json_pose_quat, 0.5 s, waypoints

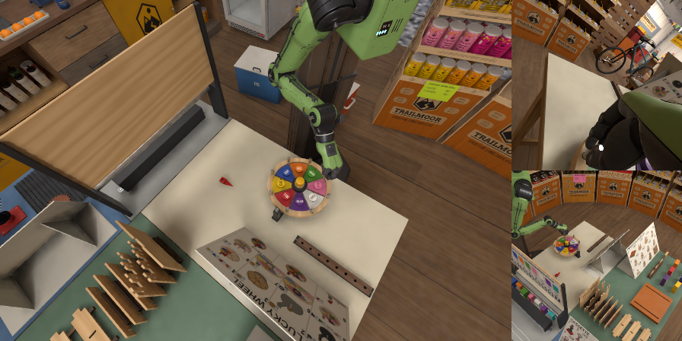R 331 -199 76, 9 -9 -99, 100 2 9, 3, tips 15 38 124, 24 54 124, 6 58 125, -10 43 56. Base. Camera 630 -526 849, -46 9 -89, 31 95 -6
{"arm": {"position": [0.331, -0.199, 0.076], "rotation": [0.065, 0.698, 0.713, 0.001], "gripper": 0.003, "thumb": [0.015, 0.038, 0.124], "index": [0.024, 0.054, 0.124], "middle": [0.006, 0.058, 0.125], "ring": [-0.010, 0.043, 0.056]}, "base": [0.000, 0.000, 0.000]}

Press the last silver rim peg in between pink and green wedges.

{"arm": {"position": [0.330, -0.196, 0.073], "rotation": [0.065, 0.695, 0.716, 0.002], "gripper": 0.000, "thumb": [0.016, 0.050, 0.120], "index": [0.023, 0.051, 0.124], "middle": [0.006, 0.050, 0.122]}}
